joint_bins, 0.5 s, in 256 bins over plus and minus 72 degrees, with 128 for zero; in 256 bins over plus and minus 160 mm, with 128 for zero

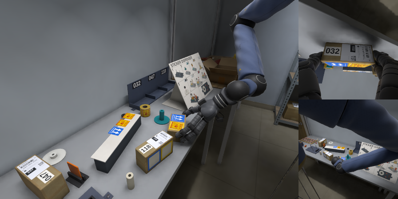R joints 41 58 -115 126 54 -56 -39, 517 -250 43, 71 6 -70, -8 100 1, 135, tips 0 -79 177, 15 79 178, -15 79 178. Torso joints 910. Base. Camera 487 318 458, 28 -85 -45, -95 -30 -3

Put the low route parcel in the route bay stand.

132 131 129 138 132 122 111 201 128 128 128 128 128 128 128 128 128 128 128 128 128
